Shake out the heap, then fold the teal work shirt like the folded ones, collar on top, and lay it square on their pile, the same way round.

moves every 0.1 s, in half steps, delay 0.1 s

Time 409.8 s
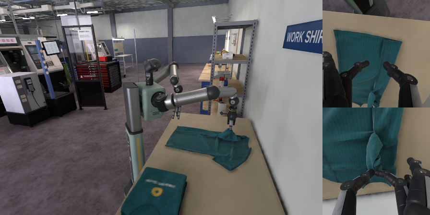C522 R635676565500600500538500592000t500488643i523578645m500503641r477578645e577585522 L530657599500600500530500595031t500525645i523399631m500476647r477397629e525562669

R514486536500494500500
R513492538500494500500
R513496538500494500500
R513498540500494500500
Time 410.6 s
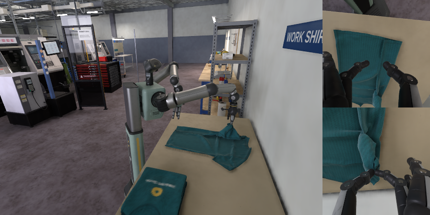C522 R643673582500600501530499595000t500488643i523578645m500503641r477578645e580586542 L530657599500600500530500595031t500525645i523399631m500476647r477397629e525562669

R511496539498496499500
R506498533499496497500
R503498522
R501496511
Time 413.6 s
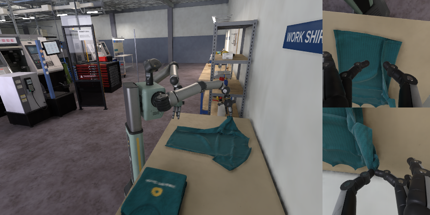C522 R652669612524595480520516597000t500488643i523578645m500503641r477578645e570594588 L530657599500600500530500595031t500525645i523399631m500476647r477397629e525562669

R498504514496498492500e484548537
hold
R492500498498500499500
hold
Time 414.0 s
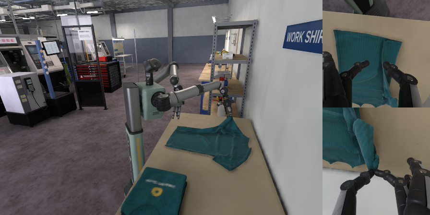C522 R653670614527594478520517597000t500488643i523578645m500503641r477578645e568600592 L530657599500600500530500595031t500525645i523399631m500476647r477397629e525562669

hold
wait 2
R495498496
hold
hold
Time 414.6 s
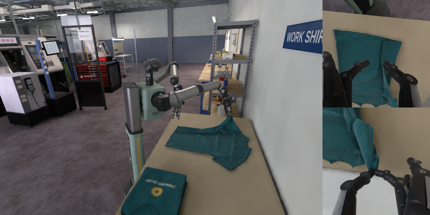C522 R653670614527594478520517596000t500488643i523578645m500503641r477578645e568600593 L530657599500600500530500595031t500525645i523399631m500476647r477397629e525562669

hold
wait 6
R489498488504502501500e510490480
R481498479505504504500e522470457
R474494471509506505500e536450419
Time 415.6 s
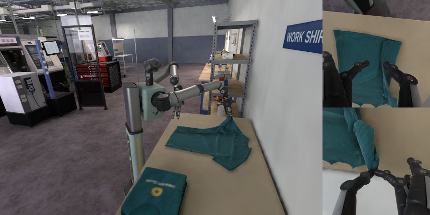C522 R652670613526594479521516597000t500488643i523578645m500503641r477578645e569599591 L530657599500600500530500595031t500525645i523399631m500476647r477397629e525562669

R467492464513508506500e538444394
R466490462515508507500e527452395
R465494464515508507500e518466411
R465496464515508507500e512472416
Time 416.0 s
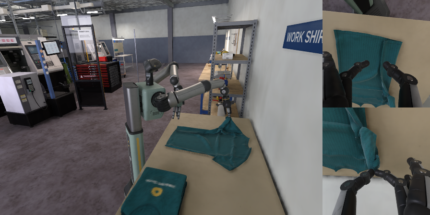C522 R646668606521597487526508596000t500488643i523578645m500503641r477578645e577586569 L530657599500600500530500595031t500525645i523399631m500476647r477397629e525562669

R467498464514508509500e508484423
R470500461514510509500e507496427
R473500460517510507500e504500422
R473502460517508505500
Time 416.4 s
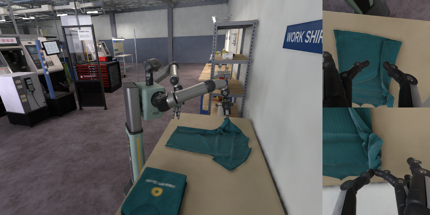C522 R640668598515599496532499595000t500488643i523578645m500503641r477578645e579582550 L530657599500600500530500595031t500525645i523399631m500476647r477397629e525562669

R473504460518508502500
R477508461519508500500
R477514461516508501500
R478520464516508501500
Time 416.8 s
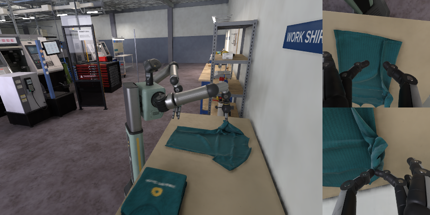C522 R635670589514599509538486591000t500488643i523578645m500503641r477578645e578583529 L530657599500600500530500595031t500525645i523399631m500476647r477397629e525562669

R479522466516508501500
R480524464518508502500
R480524464518508502500
R482524465517510499500
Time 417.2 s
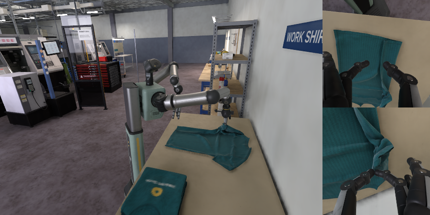C522 R631675581514597521544475586000t500488643i523578645m500503641r477578645e575589512 L530657599500600500530500595031t500525645i523399631m500476647r477397629e525562669

R484528465516510497500
R486530466515510492500t500527484
R485532468516508490500
R484534470515508492500
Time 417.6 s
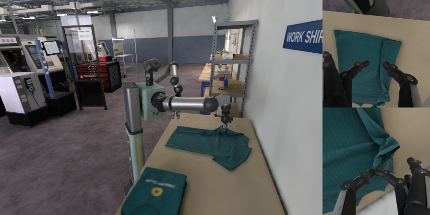C522 R628683573521592533549461578000t500488643i523578645m500503641r477578645e566598493 L530657599500600500530500595031t500525645i523399631m500476647r477397629e525562670

R486532472513508492500
R487534475512510489500
R488536477511508491500
R491530482511506493500t500527484
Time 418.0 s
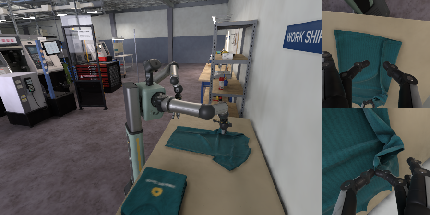C522 R626690568528588539551452571000t500488643i523578645m500503641r477578645e561603485 L530657599500600500530500595031t500525645i523399631m500476647r477397629e525562670

R493522487508506494500
hold
hold
R497498501
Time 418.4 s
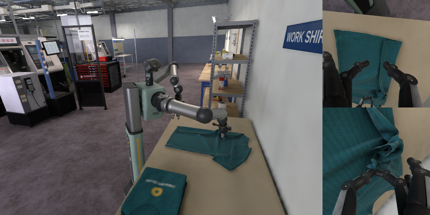C522 R625694566532585542552447567000t500488643i523578645m500503641r477578645e556607481 L530657599500600500530500595031t500525645i523399631m500476647r477397629e525562670

hold
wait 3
R499496502
hold
hold
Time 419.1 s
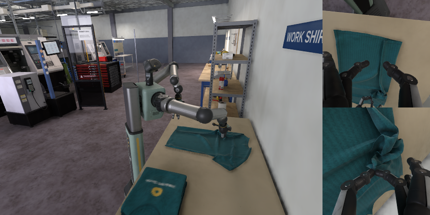C522 R625694566532585542552447567000t500488643i523578645m500503641r477578645e556607481 L530657599500600500530500595031t500525645i523399631m500476647r477397629e525562670

hold
hold
hold
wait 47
R498494493
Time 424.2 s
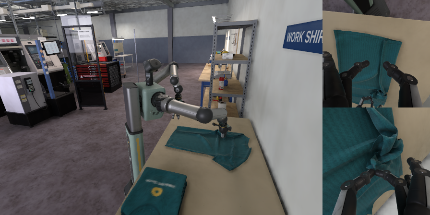C522 R625694566532585542552447567000t500488643i523578645m500503641r477578645e556607481 L530657599500600500530500595031t500525645i523399631m500476647r477397629e525562670

R501492484
R504490474500502500500
R506490468500504500500
R505490466
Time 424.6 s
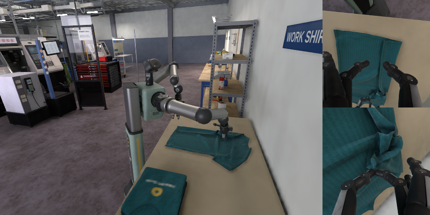C522 R626692561532585542553447566000t500488643i523578645m500503641r477578645e555607479 L530657599500600500530500595031t500525645i523399631m500476647r477397629e525562670

R505492466500504500500
R505496464
R505500464498504499500
R503502465498504499500
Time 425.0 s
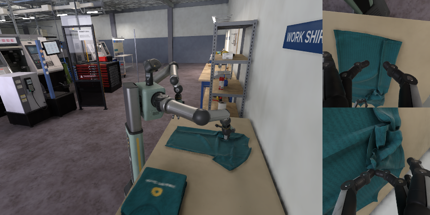C522 R628692552534585540555447565000t500488643i523578645m500503641r477578645e550608476 L530657599500600500530500595031t500525645i523399631m500476647r477397629e525562670

R503504465501504498500
R503508465501504498500
R502510467500504500500
R502508473500504500500
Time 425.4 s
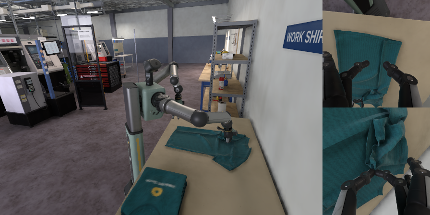C522 R629694544535585540556447563000t500488643i523578645m500503641r477578645e547609473 L530657599500600500530500595031t500525645i523399631m500476647r477397629e525562670

R499506483
R499504491
hold
hold
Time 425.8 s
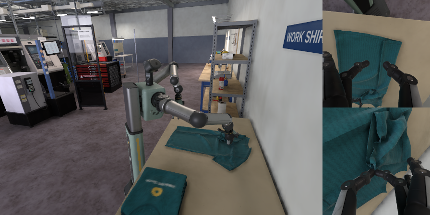C522 R630695542536585539557447562000t500488643i523578645m500503641r477578645e546609472 L530657599500600500530500595031t500525645i523399631m500476647r477397629e525562670

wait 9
R497498501
R494510498
R491522495m500469479
Rt500518490i500506497m500479487r500506497
